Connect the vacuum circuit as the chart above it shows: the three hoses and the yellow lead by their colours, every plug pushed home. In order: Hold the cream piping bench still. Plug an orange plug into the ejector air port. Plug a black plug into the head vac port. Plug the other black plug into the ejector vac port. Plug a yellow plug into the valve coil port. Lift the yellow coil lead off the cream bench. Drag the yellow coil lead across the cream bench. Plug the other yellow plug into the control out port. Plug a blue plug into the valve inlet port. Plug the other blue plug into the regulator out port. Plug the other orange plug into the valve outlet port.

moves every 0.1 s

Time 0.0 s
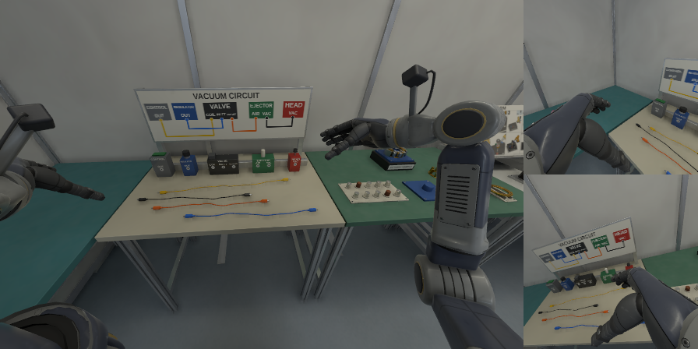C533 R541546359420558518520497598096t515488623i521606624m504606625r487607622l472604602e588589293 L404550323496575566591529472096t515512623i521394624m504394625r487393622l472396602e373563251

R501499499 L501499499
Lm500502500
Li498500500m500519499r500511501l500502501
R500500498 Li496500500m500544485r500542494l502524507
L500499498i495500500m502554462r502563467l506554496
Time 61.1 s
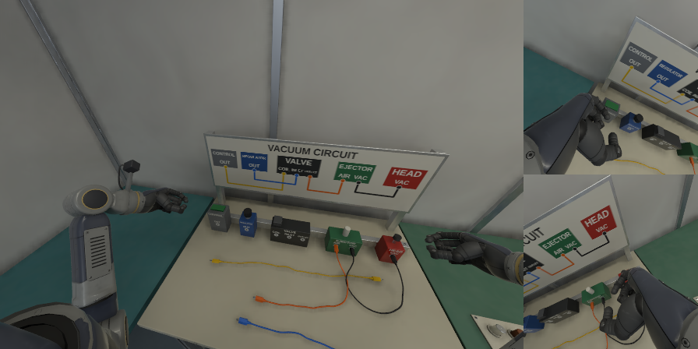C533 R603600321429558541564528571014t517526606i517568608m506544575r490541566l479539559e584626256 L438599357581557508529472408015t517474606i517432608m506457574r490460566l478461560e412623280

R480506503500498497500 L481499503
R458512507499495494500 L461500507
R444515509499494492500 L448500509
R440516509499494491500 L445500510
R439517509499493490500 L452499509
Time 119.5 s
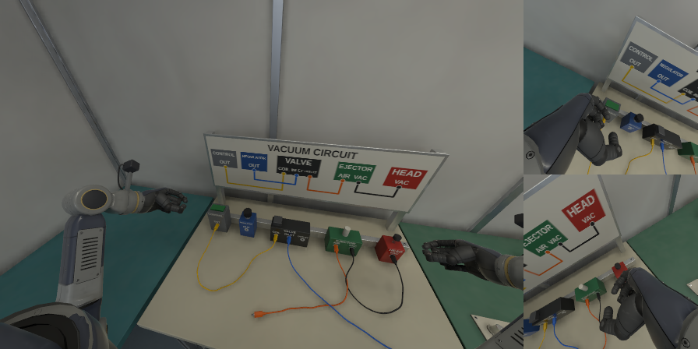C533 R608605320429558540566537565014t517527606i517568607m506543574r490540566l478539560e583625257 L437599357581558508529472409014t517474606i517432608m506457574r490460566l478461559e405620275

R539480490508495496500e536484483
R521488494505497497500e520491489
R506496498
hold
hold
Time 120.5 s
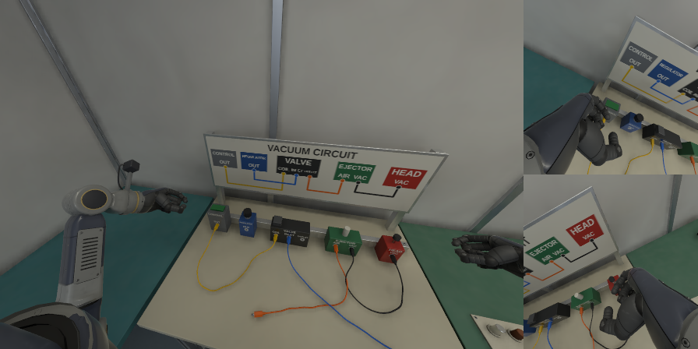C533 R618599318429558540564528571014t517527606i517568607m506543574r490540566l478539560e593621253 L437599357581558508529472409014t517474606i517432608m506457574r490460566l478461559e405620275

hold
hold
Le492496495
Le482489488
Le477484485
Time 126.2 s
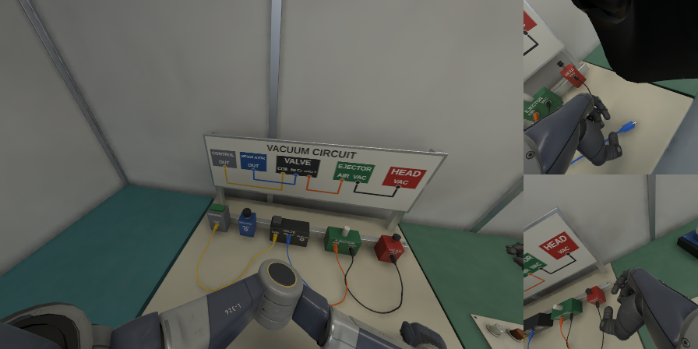C533 R647599312429557541564528571014t517527606i517568607m506543574r490540566l478539560e607608249 L597656278511599491440500420014t517474606i517432608m506457574r490460566l478461559e503596293

R515467486502504492500
R519457482503505490500
R519455481503505490500
R518459483502504491500
R514468488502503493500
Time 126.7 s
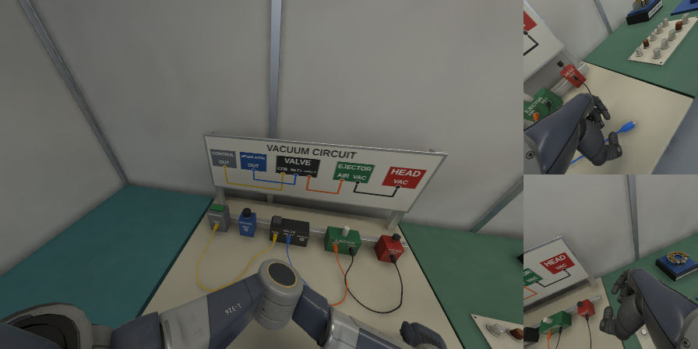C533 R658579304443566549573514566014t517527606i517568607m506543574r490540566l478539560e615597246 L597656278511599491440500420014t517474606i517432608m506457574r490460566l478461559e503596293

R507482493501502496500
hold
hold
hold
hold
hold
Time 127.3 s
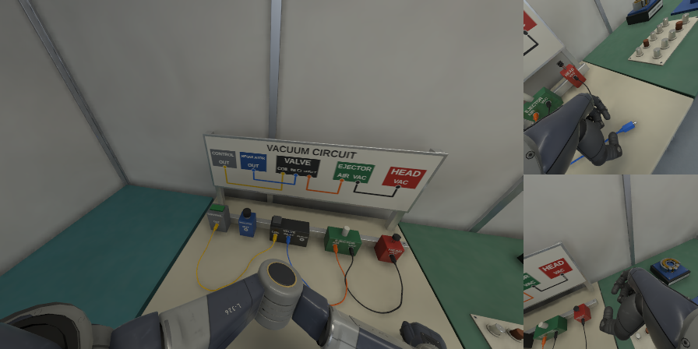C533 R660575303446568550575511565014t517527606i517568607m506543574r490540566l478539560e617594245 L597656278511599491440500420014t517474606i517432608m506457574r490460566l478461559e503596293

L506512494500501500500
L513525490
L510528492
L503524496501500500500
L499514499
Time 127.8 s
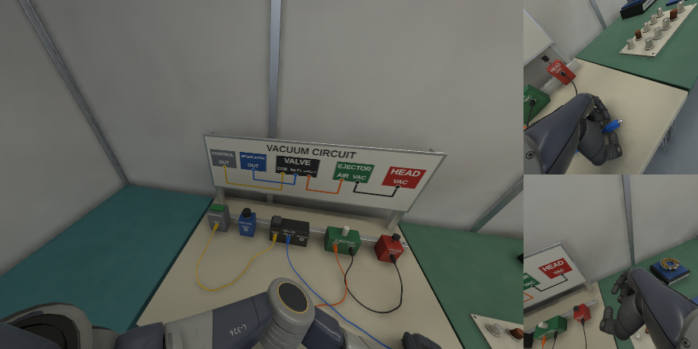C533 R660575303446567550575511565014t517527606i517568607m506543574r490540566l478539560e616594246 L601668275510599492439500421014t517474606i517432608m506457574r490460566l478461559e506598284

hold
hold
hold
L499500499t500496500i500504500
Lt500495500i500505500
Li500505500
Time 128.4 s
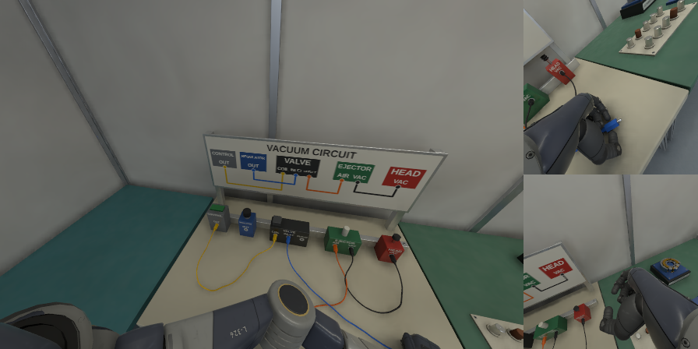C533 R660575303446567550575511565014t517527606i517568607m506543574r490540566l478539560e617594245 L602669275511599492439500420010t518471606i517435608m506457574r490460566l478461559e507599283

Li501505500
Lt500499500i501505500
Lt500498500i501505500
Lt500497500i500501499
Lt501494497i501507496m500500499r500500499l500500499
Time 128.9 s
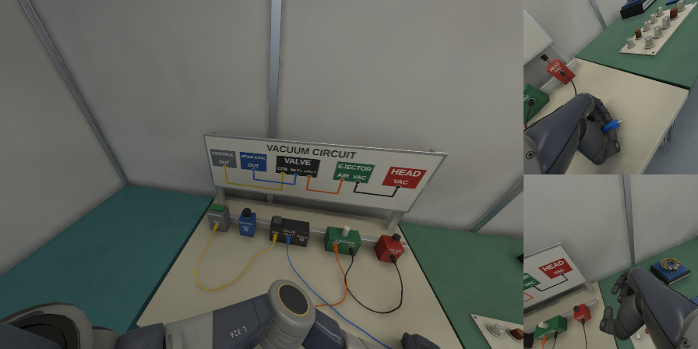C533 R660575303446568550575511565014t517527606i517568607m506543574r490540566l478539560e617594245 L602669275511599492439500420005t517468607i518440608m506457574r490460566l478461559e507599283

Lt502486492i503514490m500500497r500500497l501500497
Lt502481488i504520487
Lm500500497r500500497l501499497
Lt502480489i504519489m500500497r500500497l501499498
Li504519488m500500497r500500497l500500498
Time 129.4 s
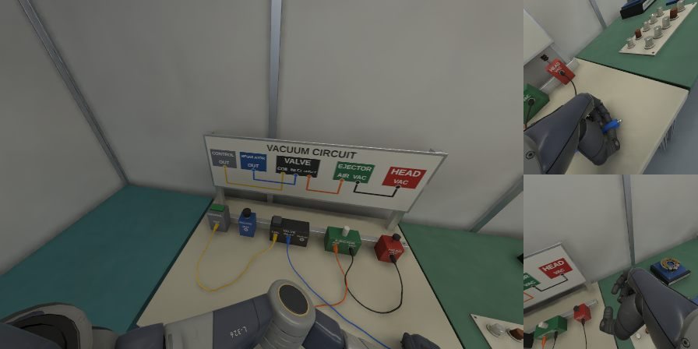C533 R660575303446568550575511565014t517527606i517568607m506543574r490540566l478539560e617594245 L602668275511599492439500420001t518466606i519442607m506457570r490460562l479460555e507599283

Lm500500497r500500497l500500498
Lt502480487m500500497r500500497l500500498
L498497499
L496484501499498499500m500500497r500499498l500499498
L491471504497494498500e495492518
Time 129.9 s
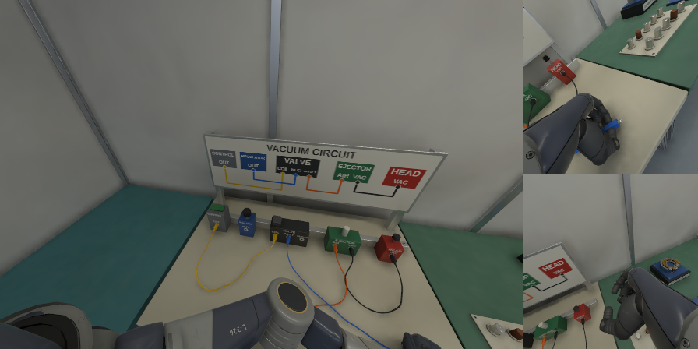C533 R660575303446567550575511565014t517527606i517568607m506543574r490540566l478539560e617594246 L601666275511599491440500420001t518465606i518442607m506457566r491460558l479460552e506598285

L476469513493488497500
L459475522490482496500i504520487m500499498r499499499l500499499
L448482527488479496500
L445486528487478496500e452518531
L444488529487478495500m500499500r500498499e449518525
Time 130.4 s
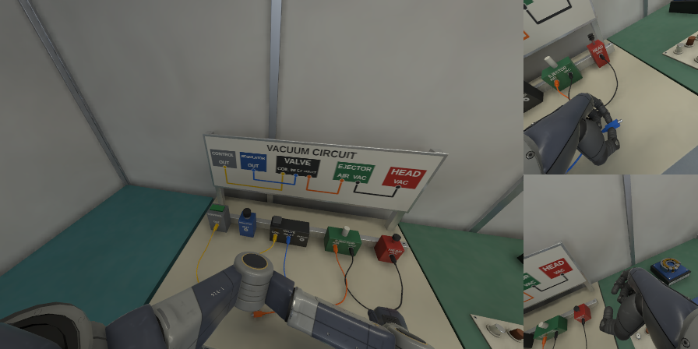C533 R660575303446567550575511565014t517527606i517568607m506543574r490540566l478539560e617594245 L581653287524595479469487406001t518465606i519443608m506456563r490459556l478458551e487604303

L443489529487478495500e446521517
L443491529487478496500e445522509
L443493529487477496500e445522502
L443495529488477496500e444521494
L442496529488478495500e445521486
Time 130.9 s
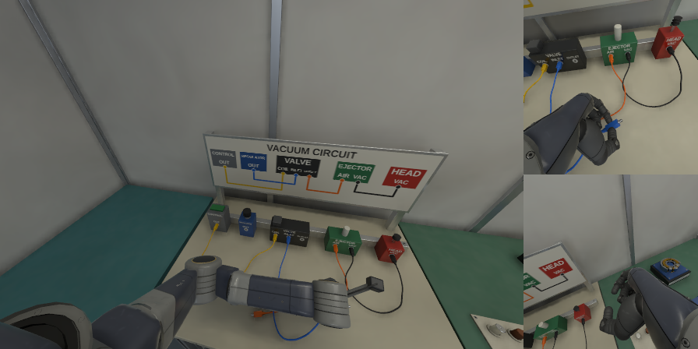C533 R660575302446567550575511565014t517527606i517568607m506543574r490540566l478539560e617594245 L551648303544585472507465406002t518465606i519442608m506455563r490457556l478458551e456616307

L442498528487478495500e446520479
L442501528487477496500e451519472
L443503528487477496500e457517466
L443505528487478495500e463516463
L443505528488478495500e470513463
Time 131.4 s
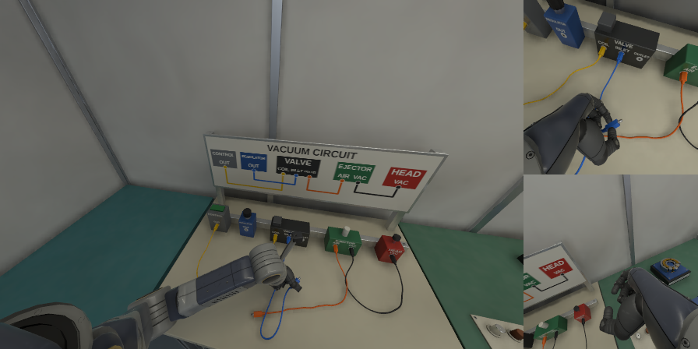C533 R660575302446567550575511565014t517527606i517568607m506543574r490540566l478539560e617594245 L521648319563573475539442428002t518465606i519442608m506455563r490457556l478458551e430626291

L443504527488478495500e479510465
L444504527487478496500e485507470
L444505527487478496500e489504477
L444505527488478495500e490502484
L445505526488478495500e491500491
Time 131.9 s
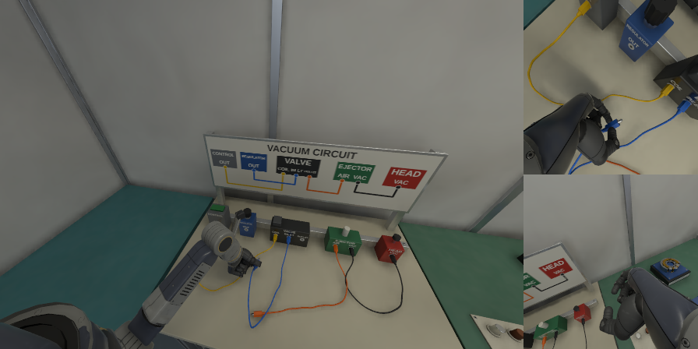C533 R660575302446567550575511565014t517527606i517568607m506543574r490540566l478539560e617594245 L491650335578562489555425465002t518465606i519442608m506455563r490457556l478458551e421630275

L453503523490481496500e492497497
L463502517492486497500
L479501509496492499500
L493500503
L499500500
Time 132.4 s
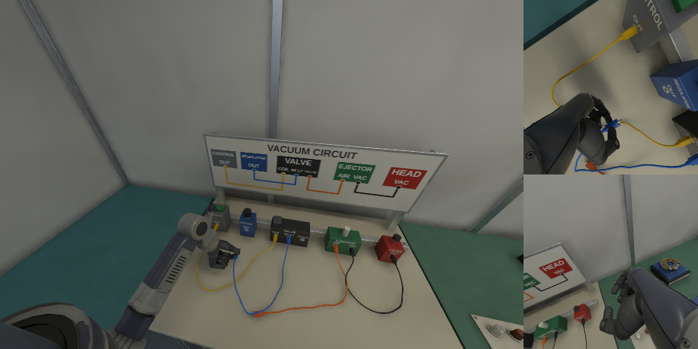C533 R660575302446568550575511565014t517527606i517568607m506543574r490540566l478539560e617594245 L475651344582558500557419487002t518465606i519442608m506455563r490457556l478458551e419629274

hold
hold
hold
hold
L503500519500501500500
